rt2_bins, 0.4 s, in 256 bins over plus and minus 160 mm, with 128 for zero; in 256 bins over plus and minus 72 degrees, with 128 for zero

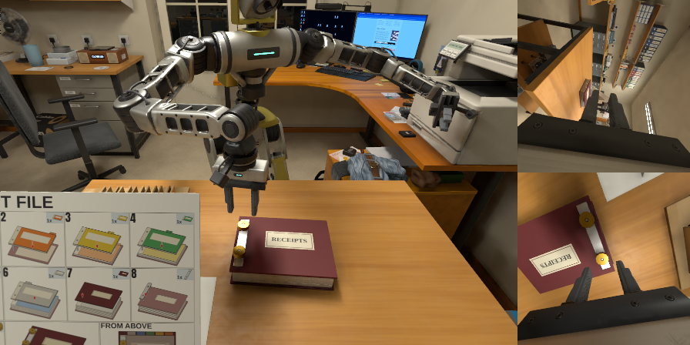R 505 -263 909, 1 0 -100, -62 -79 -1, 45. L 516 417 988, 58 -80 -11, 3 -11 99, 19. Base. Camera 954 -458 1327, -74 39 -55, 46 89 1

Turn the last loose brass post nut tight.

0 95 145 172 128 128 128 151 128 128 128 128 128 128 212 128 128 128
